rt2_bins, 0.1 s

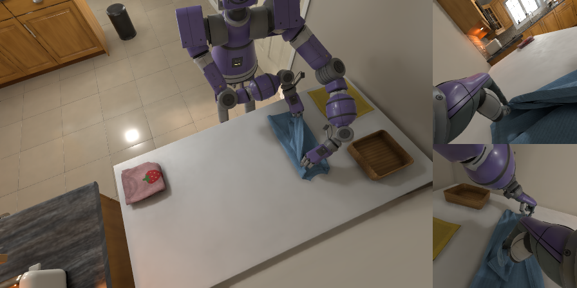R 275 285 885, -2 31 -95, 100 6 0, 0, tips 4 55 117, 20 37 117, 6 46 63, -11 43 56. L 540 239 840, 13 -28 -95, -37 88 -31, 0, tips 16 -40 123, 17 -56 125, 7 -45 63, -10 -43 56. Base. Camera 888 -149 1833, -47 -2 -88, 13 99 -9

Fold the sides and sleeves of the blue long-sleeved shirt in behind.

0 128 129 128 127 126 133 255 128 128 128 128 128 128 128 128 128 128 128 128 128 128 128 128 128 128 255 128 128 128 128 128 128 128 128 128 128 128 128 128 128 128
